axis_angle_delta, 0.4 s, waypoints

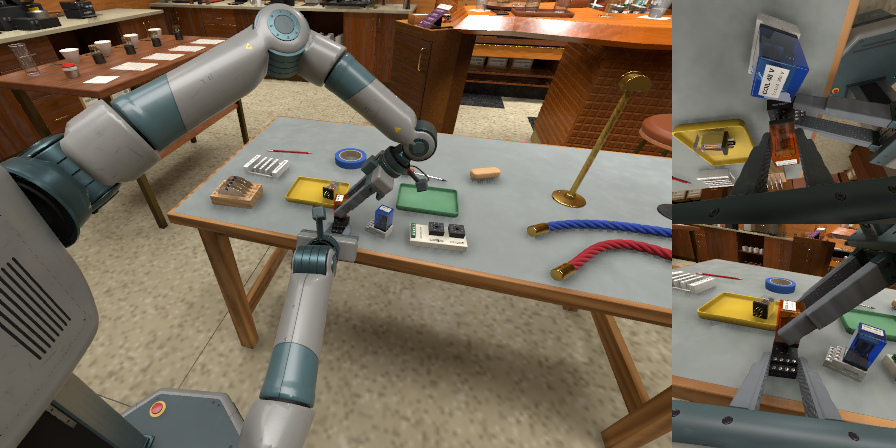R 478 478 20, 11 90 -42, 99 -12 0, 39. L 484 512 66, -64 6 -76, -10 -99 0, 34. Camera 526 -152 563, -7 77 -64, 100 8 -1

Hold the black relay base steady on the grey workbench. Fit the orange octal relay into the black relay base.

right position: 0.0 -0.1 0.0; rotation: 0.05 0.02 -1.00 0.5; gripper: 0.0
left position: 0.1 0.0 -0.5; rotation: 0.35 0.62 -0.70 0.7; gripper: 0.0
